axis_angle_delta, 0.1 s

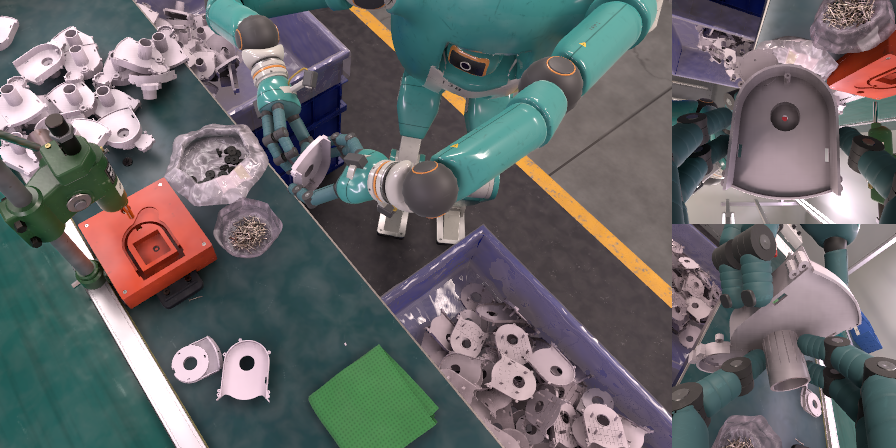R 496 -311 197, 84 45 -30, 50 -43 75, 21, tips 0 -20 145, 12 18 145, -12 18 146. L 515 -281 216, -41 -72 -55, 88 -46 -6, 77, tips 0 48 146, 12 -46 147, -12 -46 147. Camera 1014 -186 958, -48 -6 -88, -14 99 2

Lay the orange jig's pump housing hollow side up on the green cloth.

right position: 0.0 0.0 0.0; gripper: 0.6; thumb: 0.0 1.1 -0.3; index: 0.0 -0.8 -0.3; middle: 0.0 -0.6 -0.2
left position: 0.0 0.0 0.0; gripper: 6.8; thumb: 0.0 -0.6 0.0; index: 0.0 0.5 0.0; middle: 0.0 0.5 0.0
